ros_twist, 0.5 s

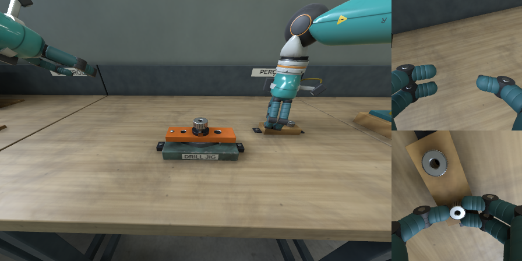R 540 -223 869, 0 1 -100, -94 34 0, 12, tips 0 -16 129, 12 14 130, -12 11 130. L 551 284 1016, 79 -21 -58, -32 -94 -9, 45, tips 0 32 129, 12 -31 130, -12 -30 130. Base. Head 0 32. Camera 197 0 1065, 85 0 -53, 0 -100 0

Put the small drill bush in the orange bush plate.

right_twist: {linear: {x: -0.005, y: 0.012, z: 0.082}, angular: {x: 0.00, y: 0.00, z: 0.01}}
right_gripper: {position: 0.000}
right_thumb: {thumb_x: 0.000, thumb_y: 0.008, thumb_z: -0.003}
right_index: {index_x: 0.000, index_y: -0.008, index_z: -0.003}
right_middle: {middle_x: 0.000, middle_y: -0.008, middle_z: -0.004}
left_twist: {linear: {x: 0.000, y: 0.000, z: 0.000}, angular: {x: 0.00, y: 0.00, z: 0.00}}
left_gripper: {position: 0.046}
left_thumb: {thumb_x: 0.000, thumb_y: 0.000, thumb_z: 0.000}
left_index: {index_x: 0.000, index_y: 0.000, index_z: 0.000}
left_middle: {middle_x: 0.000, middle_y: 0.000, middle_z: 0.000}
cmd_vel: {linear: {x: 0.000, y: 0.000}, angular: {z: 0.000}}
head: {pan: 0.00, tilt: 0.00}
